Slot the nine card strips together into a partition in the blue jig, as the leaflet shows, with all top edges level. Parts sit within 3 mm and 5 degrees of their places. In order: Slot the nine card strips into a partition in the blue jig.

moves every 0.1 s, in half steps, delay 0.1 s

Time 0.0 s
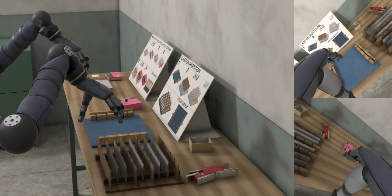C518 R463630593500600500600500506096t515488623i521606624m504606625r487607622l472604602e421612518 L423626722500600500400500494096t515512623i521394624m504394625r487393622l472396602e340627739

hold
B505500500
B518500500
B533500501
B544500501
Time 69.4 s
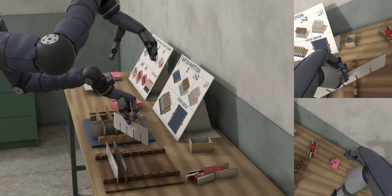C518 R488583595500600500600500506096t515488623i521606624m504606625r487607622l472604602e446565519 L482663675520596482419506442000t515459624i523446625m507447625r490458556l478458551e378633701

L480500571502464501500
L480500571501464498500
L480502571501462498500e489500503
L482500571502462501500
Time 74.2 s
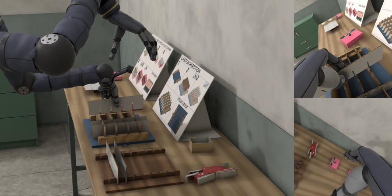C518 R488583595500600500600500506096t515488623i521606624m504606625r487607622l472604602e446565519 L466669742522596515522510403000t516460624i524446625m506448625r490457556l478458551e380633700

hold
L500498500498502499500
L500498500497506501500
L499500502496508500500
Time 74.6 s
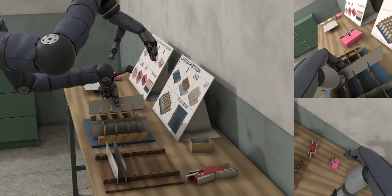C518 R488583594500600500600500506096t515488623i521606624m504606625r487607622l472604602e446565519 L466669742522596514521510403000t516460624i524446625m506448625r490457556l478458551e380633700

L498502503494510499500
L499504502494510499500
L500506500496506500500t498484494m499507497
L498518499
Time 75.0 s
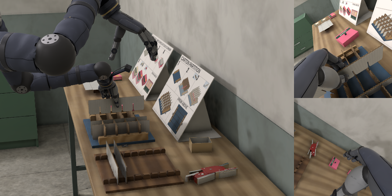C518 R488583595500600500600500507096t515488623i521606624m504606625r487607622l472604602e446565519 L466670742523597509514506401000t516460624i524446625m506448625r490457556l478458551e378632701

L500530500498502499500
L500538500
L500540500500500500500
L498542499
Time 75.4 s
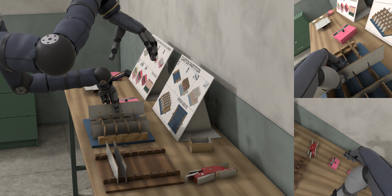C518 R488583595500600500600500506096t515488623i521606624m504606625r487607622l472604602e446565519 L466677742524597507513504401000t516459624i524446625m506447625r490457556l478458551e377633700

L498540499e502502497
L500540500e502500497
L500536500e503502495
L501530498
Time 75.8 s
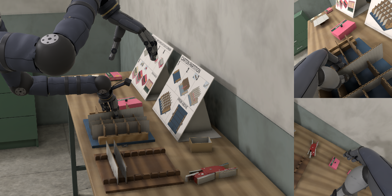C518 R487583594500600500600500507096t515488623i521606624m504606625r487607622l472604602e446564519 L465684742524597508514505401000t515460624i524446625m506448625r490457556l478458551e378634699

L502534501
L502532501t502483493m500508496
hold
hold
hold
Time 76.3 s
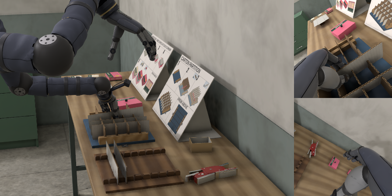C518 R487583594500600500600500507096t515488623i521606624m504606625r487607622l472604602e446565519 L465685742524597509513505401000t516460624i524447625m507448624r490456555l478458551e378634699

hold
L503520499t501486495i498505498m499506498
L500512500t500495498i499502499m500502499
L500504500500500500500t500501500i500499500m500499500r500500499
L500498500501500498500t500502500i501498500m500498500r500500499
L498492499t500503500i500497500m500497500
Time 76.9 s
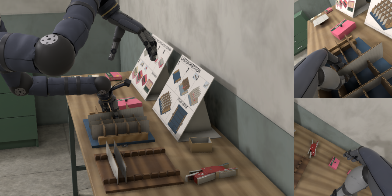C518 R488583594500600500600500506096t515488623i521606624m504606625r487607622l472604602e446565519 L465685742524597508513505401000t516461624i523446625m507448625r490457555l478458551e378634699

L497486498502496497500t500504500i500496500m500496500
L496476500502490492500t500505500i500496500m500494500r500501502l500501501
L494470499502486489500t499503500i500497500r500502506l501502505
L495474497503486490500i500498500r500502508l500502504
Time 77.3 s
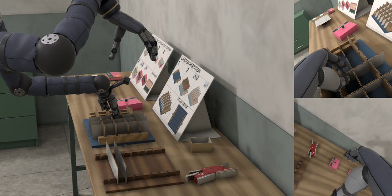C518 R488583594500600500600500506096t515488623i521606624m504606625r487607622l472604602e446565519 L465681742527596511518506402010t516466624i524441625m507442625r490457556l478458551e376635698

L497484498502488492500l501502506
Lm499499500
Lr500500502l501501504
Lr500500502
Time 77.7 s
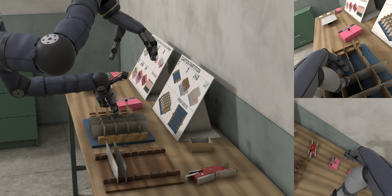C518 R488583595500600500600500506096t515488623i521606624m504606625r487607622l472604602e446565519 L464678742531594514525506403012t515467624i524440625m506440625r490459563l479461558e376635697

Lr500500502
L500498500
L500492500r500501501
L498484499r500501501
L499474495500502500500
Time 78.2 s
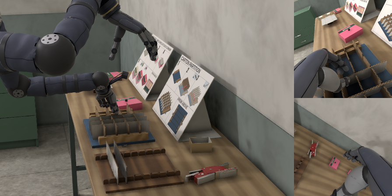C518 R488583595500600500600500507096t515488623i521606624m504606625r487607622l472604602e446565519 L464677742531594513525506403013t515467624i524440625m506439625r490459565l479461559e376635697

L501470487502506501500
L502478469502516501500
L505488447500526500500e475500507
L506496434502532501500
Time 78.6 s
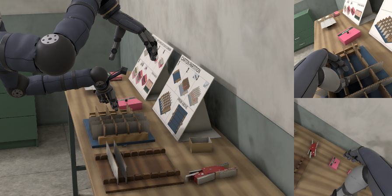C518 R488583595500600500600500506096t515488623i521606624m504606625r487607622l472604602e446565519 L465672737532594511516506402013t515467624i524439625m506439625r490460566l479461559e372635698

L507498428502534501500
L507500423501536503500
L508500422501538503500
L508502422500538500500e481498505
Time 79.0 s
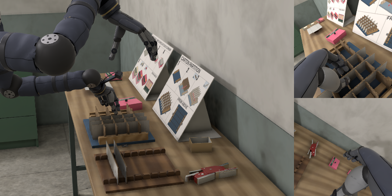C518 R488583595500600500600500506096t515488623i521606624m504606625r487607622l472604602e446565519 L466671720532595504490508401013t515467624i524439625m506439625r490460566l479461559e367636698

L507500423500536500500e483496509
L508500426502536501500
L509500424501538503500
L507500423501538503500
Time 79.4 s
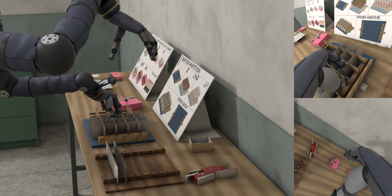C518 R488583595500600500600500506096t515488623i521606624m504606625r487607622l472604602e446565519 L468671705532595497466509407013t515467624i524439625m506439625r490460566l479461559e364636699

L507500423500536500500
L509500424500536500500e503496506
L509498424502538501500e508496509
L509498424502538501500e512496507
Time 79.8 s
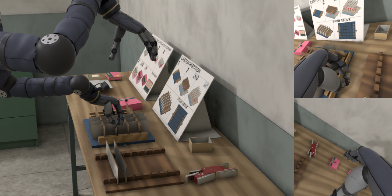C518 R488583594500600500600500506096t515488623i521606624m504606625r487607622l472604602e446565519 L469671687529595489440509420013t515467624i524439625m506439625r490460566l479461559e364635699

L509500424499536502500e514498504
L510498423499536502500e518498501
L508500422502536501500e521498500
L509502424502536501500
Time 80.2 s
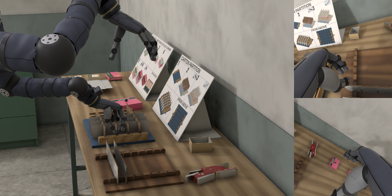C518 R488583595500600500600500506096t515488623i521606624m504606625r487607622l472604602e446565519 L471671670523596482420508440013t515467624i524439625m506439625r490460566l479461559e367635700

L508506426499536502500
L509514429500534500500
L507522437502530501500
L504520456500522500500
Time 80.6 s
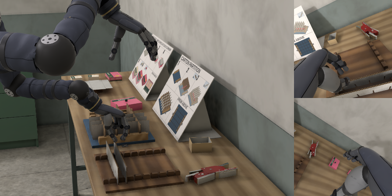C518 R488583595500600500600500506096t515488623i521606624m504606625r487607622l472604602e446565519 L473673653517596478407508464013t515467624i524439625m506439625r490460566l479461559e373635699

L504514477500512500500
L501508491
hold
hold
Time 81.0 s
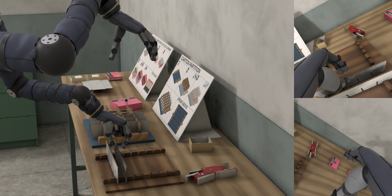C518 R488583595500600500600500506096t515488623i521606624m504606625r487607622l472604602e446565519 L473676647514596477404508475013t515467624i524439625m506439625r490460566l479461559e375635697

hold
L502512501
L502526501498500499500
L500532500
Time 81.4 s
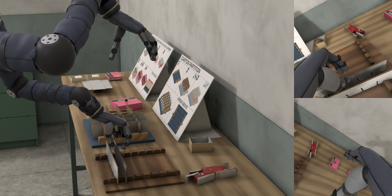C518 R488583595500600500600500506096t515488623i521606624m504606625r487607622l472604602e446565519 L474678647514596477404508475013t515467624i524439625m506439625r490460566l479461559e375636697

L500528500
L500516500
hold
L500500500
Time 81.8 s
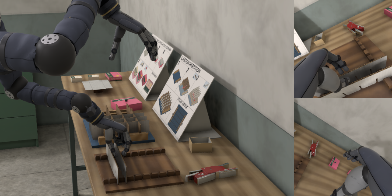C518 R488583595500600500600500506096t515488623i521606624m504606625r487607622l472604602e446565519 L474683647514596476404508475013t515467624i524439625m506439625r490460566l479461559e374636695

hold
Lt500496500i500503500m500503500
Lt500495500i500504500m500504500
Lt500495500i500504500
Lt500495500i500504500m500504500
Lt500496500i500504500m500504500
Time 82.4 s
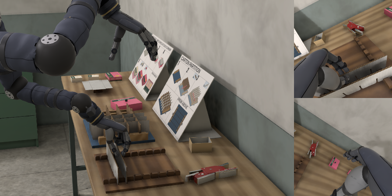C518 R488583595500600500600500506096t515488623i521606624m504606625r487607622l472604602e446565519 L474683647514596476404508475003t515462624i524444625m506444625r490460566l479461559e374636695

Lt500495500i500505500m500504500
Lt500498499i500501500m500499500
Lt501492497i499503499m500502499r500500499l500499499
Lt502485494i498505497m500505497r500500497l500500498
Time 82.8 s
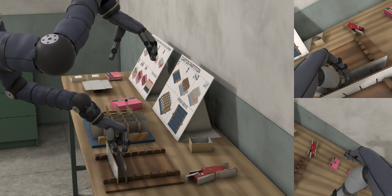C518 R488583595500600500600500506096t515488623i521606624m504606625r487607622l472604602e446565519 L474683647515596476404508475001t515461625i524445626m506445625r490460566l479461559e374636695

Lt502482493i498508496m500508496l501500497
L500498500r500500497l501499497
L498486499i498509497r500500497l501499497
L500470500r500500497
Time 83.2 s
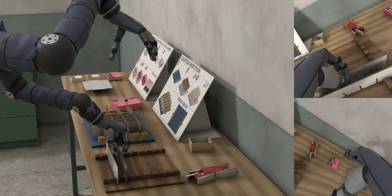C518 R488583595500600500600500506096t515488623i521606624m504606625r487607622l472604602e446565519 L473682647514596476404508475000t515458624i524445625m507445625r490460562l479460556e374636696

L500444500r500500497l500500498e513490517
L499424502e518486522
L497428512r500499497l500500498e512484523
L495442525500498500500e504484525
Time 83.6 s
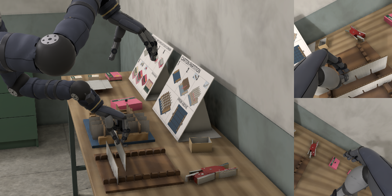C518 R488583594500600500600500506096t515488623i521606624m504606625r487607622l472604602e446565519 L473669647515596476404508475000t515459624i524446625m507445625r490460559l479460554e376635699

L491464548500490500500
L486486568499480502500i498508497r499499499l500499499
L486498580499472502500
L489500584500466500500
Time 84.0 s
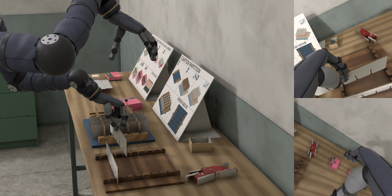C518 R488583595500600500600500507096t515488623i521606624m504606625r487607622l472604602e446565519 L471663659517596478407508464000t515459624i524446625m507445625r490459557l479460552e374631704

L493500584502464501500t502484494r500499499l500499499
L493500584502462501500e481494510
L492502586500462500500e482494511
L492502586500462500500e484498504
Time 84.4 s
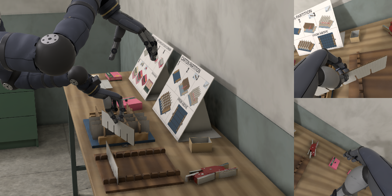C518 R488583594500600500600500506096t515488623i521606624m504606625r487607622l472604602e446564519 L470663678522596483421508440000t515458624i524446625m507445625r490458556l478458551e368630707

L493500584500462500500e490500501
L493500584502464501500
L493502584502464501500
L494500582500462500500
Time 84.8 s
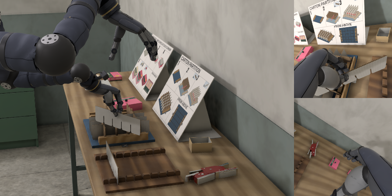C518 R488583595500600500600500506096t515488623i521606624m504606625r487607622l472604602e446565519 L468663700526596491444508418000t515458624i524446625m507445625r490458556l478458551e365630708

L496500583500462500500
L495500585503464499500e510498503
L493500584502464501500e513496505
L493500584500462500500e518498501
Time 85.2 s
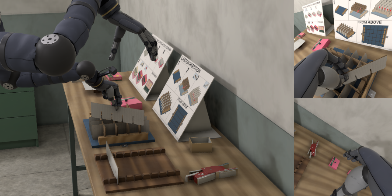C518 R488583594500600500600500506096t515488623i521606624m504606625r487607622l472604602e446565519 L467663717528596498466508406000t515458624i524446625m507445625r490458556l478458551e366630708

L495500585500462500500e522498499
L493500584502462501500e525496501
L491500583502462501500
L490500582500464500500
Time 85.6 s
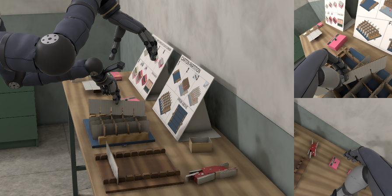C518 R488583595500600500600500506096t515488623i521606624m504606625r487607622l472604602e446565519 L466663736527596506495508400000t515458624i524446625m507445625r490458556l478458551e370629708

L486500575500466500500
L485500565502468501500
L490500545502474501500
L495498525500484500500
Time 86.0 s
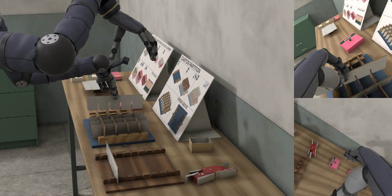C518 R488583595500600500600500507096t515488623i521606624m504606625r487607622l472604602e446565519 L463664752524596512520508402000t515458624i524446625m507445625r490458556l478458551e376628708

L497498510501492498500
hold
hold
hold
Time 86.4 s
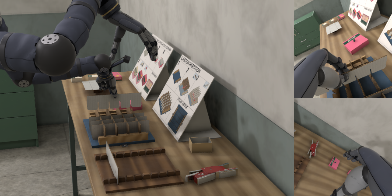C518 R488583595500600500600500506096t515488623i521606624m504606625r487607622l472604602e446565519 L463663754524596514525508404000t515458624i524446625m507445625r490458556l478458551e378628708

L500502496502500501500
L501504494504498500500
L501512494
L500522496503500499500
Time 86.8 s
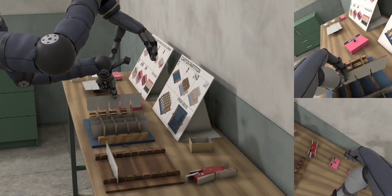C518 R488583595500600500600500506096t515488623i521606624m504606625r487607622l472604602e446565519 L463664754524596516526510404000t515458624i524446625m507445625r490458556l478458551e378628707

L498534499
L500540500e498504496
L500544500e500502496
L500544500e502504492
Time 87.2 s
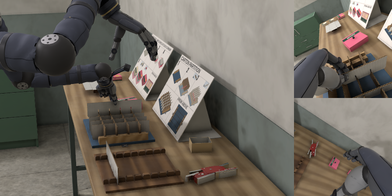C518 R488583595500600500600500506096t515488623i521606624m504606625r487607622l472604602e446565519 L463673753524596517526511404000t515458624i524446625m507445625r490458556l478458551e378630706

L500544500
L500540500
L500528500t502485494m499508496r500499499
L498518499
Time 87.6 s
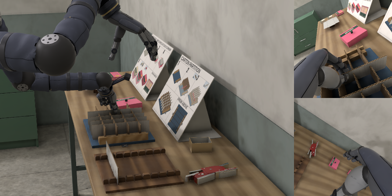C518 R488583595500600500600500507096t515488623i521606624m504606625r487607622l472604602e446565519 L463681753524596517526510404000t515458624i524446625m507445625r490458556l478458551e379631704

hold
hold
Lt501489496i499506497m499506497
L500500500t500496499i500502499m500502499
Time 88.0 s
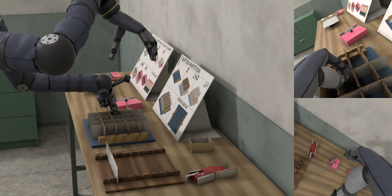C518 R488583594500600500600500506096t515488623i521606624m504606625r487607622l472604602e446565519 L463683753524596517526511404000t515459624i524445625m507445625r490457556l478458551e379631703

Lt500501500i500499500m500499500
L500496500t500502500i500498500m500498500
L500486500t500503500i500497500m500497500
L500474500t500504500i500496500m500496500
L501458494500502500500t500506500i500496500m500496500r500502504l500502504
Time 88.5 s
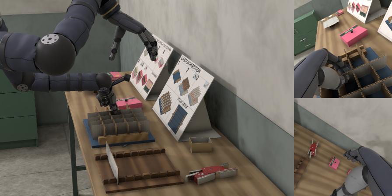C518 R488583595500600500600500506096t515488623i521606624m504606625r487607622l472604602e446565519 L463681753524596517526510404004t515461624i524443625m507442625r490457556l478458551e379631704

L500448484500506500500r500501503l500501503
L500462463500516500500r500502507l501502506
L502482441500526500500r500501504e467504504
L502494425499532502500l500500503e464504502
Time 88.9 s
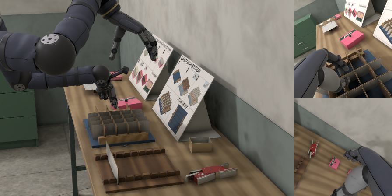C518 R488583595500600500600500506096t515488623i521606624m504606625r487607622l472604602e446565519 L463672745526596514514510402013t515467624i524439625m507439625r490459562l479461557e373631705

L502498416499534502500r500500502l500500502e463506500
L503500411500536500500m499500500r500500502e464506498
L503500414500538500500r500500502
L503500414499538502500r500500502l501500501
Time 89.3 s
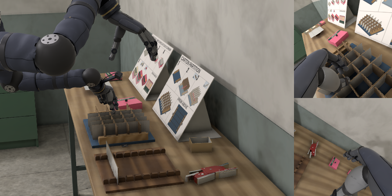C518 R488583595500600500600500506096t515488623i521606624m504606625r487607622l472604602e446565519 L464671726528596507487511401013t515467624i524439625m506439625r490460564l478461559e366632705

L502502413497538501500r500500502
L503500414497538501500e482498503
L503500414499536502500e488496505
L504500412500536500500e492498502
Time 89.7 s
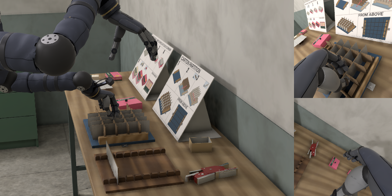C518 R488583595500600500600500507096t515488623i521606624m504606625r487607622l472604602e446565519 L464672709528596499462510408013t515467624i524439625m506439625r490460566l479461559e362632705

L504500412498538499500
L503500414499538502500
L503500414499538502500
L504500412498538499500
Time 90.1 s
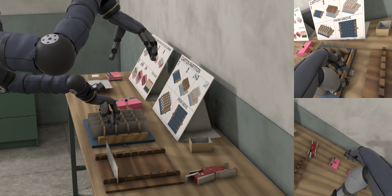C518 R488583595500600500600500506096t515488623i521606624m504606625r487607622l472604602e446565519 L465672689525596491438509422013t515467624i524439625m506439625r490460566l479461559e361632705

L503500414498536499500e512500500
L503500414499536502500e518500501
L505500415499538502500e523502497
L504502412499538502500e523504492
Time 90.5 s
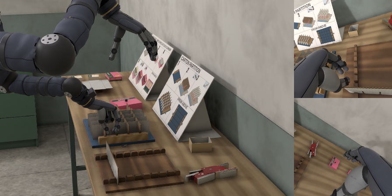C518 R488583595500600500600500506096t515488623i521606624m504606625r487607622l472604602e446565519 L465672669521596484418508443013t515467624i524439625m506439625r490460566l479461559e364633704

L504504412500536500500e524504491
L503514419498534499500
L504522429497530501500
L503522451499522502500
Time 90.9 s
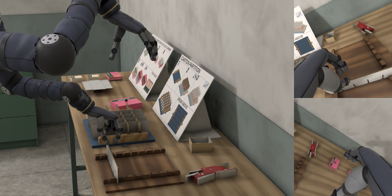C518 R488583594500600500600500506096t515488623i521606624m504606625r487607622l472604602e446565519 L466675648515596478405508470013t515467624i524439625m506439625r490460566l479461559e370634701

L501516475500512500500
L499508490
L499502497
hold
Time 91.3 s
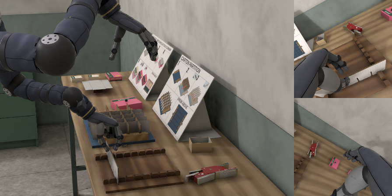C518 R488583595500600500600500507096t515488623i521606624m504606625r487607622l472604602e446565519 L466677645514596477404508475013t515467624i524439625m506439625r490460566l479461559e371635700

hold
L502512501
L502524504
L502528501498500499500
L502524501
